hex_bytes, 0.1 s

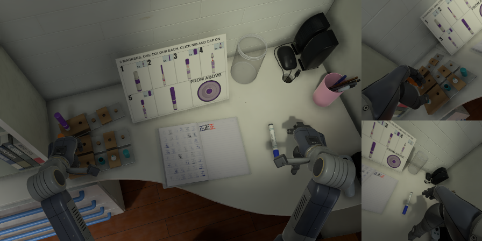R 328 926 299, 0 100 0, 7 0 100, 96, tips 15 -12 123, 21 106 124, 4 106 125, -13 107 122, -28 104 102. L -301 1006 306, 1 100 7, 12 7 -99, 28, tips 15 -25 124, 24 -68 126, 7 -68 125, -9 -40 66, -22 -39 59. Base. Camera 1132, 1 92 39, 100 -1 0

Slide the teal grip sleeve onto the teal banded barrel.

8008008008008008000008008008008008008008008008008008008008008008008927E98A17D77EE800B36800800800800800800800800800800800800800800800800800800
